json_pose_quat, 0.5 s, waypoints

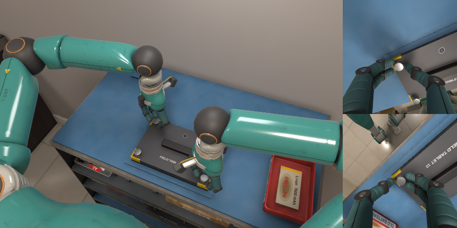R 354 -104 54, 0 0 -100, 64 77 0, 24, tips 0 -21 145, 12 20 147, -12 20 147. L 472 94 54, 1 0 -100, -47 -88 0, 23, tips 0 20 146, 12 -20 147, -12 -20 146. Base. Camera 64 -163 700, 55 27 -79, 41 -91 -4
{"right": {"position": [0.354, -0.104, 0.054], "rotation": [0.001, -0.338, -0.941, 0.001], "gripper": 0.024, "thumb": [0.000, -0.021, 0.145], "index": [0.012, 0.020, 0.147], "middle": [-0.012, 0.020, 0.147]}, "left": {"position": [0.472, 0.094, 0.054], "rotation": [0.001, 0.971, -0.240, 0.004], "gripper": 0.023, "thumb": [0.000, 0.020, 0.146], "index": [0.012, -0.020, 0.147], "middle": [-0.012, -0.020, 0.146]}, "base": [0.000, 0.000, 0.000]}

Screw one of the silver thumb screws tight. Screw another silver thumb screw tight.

{"right": {"position": [0.357, -0.103, 0.054], "rotation": [0.001, 0.234, -0.972, 0.001], "gripper": 0.023, "thumb": [0.000, -0.020, 0.145], "index": [0.012, 0.021, 0.147], "middle": [-0.012, 0.021, 0.146]}, "left": {"position": [0.475, 0.094, 0.054], "rotation": [0.002, 0.943, 0.332, 0.003], "thumb": [0.000, 0.021, 0.146], "index": [0.012, -0.021, 0.147]}}
